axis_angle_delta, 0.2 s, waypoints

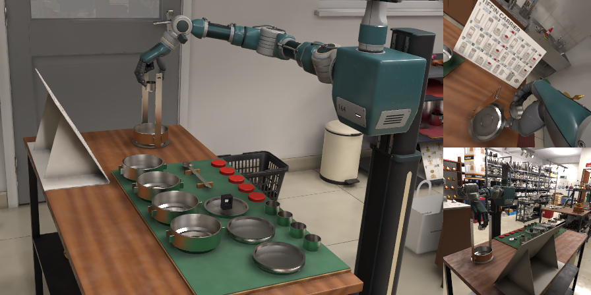R 483 -622 225, 0 -1 -100, 99 -14 0, 34, tips 15 22 124, 24 71 125, 6 73 125, -10 43 56, -22 42 51. Base. Camera 1129 1317 737, -41 -85 -34, -91 41 5

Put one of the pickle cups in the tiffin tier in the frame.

position: 0.0 0.0 -4.6; rotation: -0.20 -0.98 0.04 0.1; gripper: 2.0; thumb: -0.1 1.7 -0.4; index: -0.1 -0.7 -0.2; middle: 0.1 -1.0 -0.3; ring: 0.0 0.0 0.0; little: 0.1 -0.1 0.1
base: 0.0 0.0 0.0
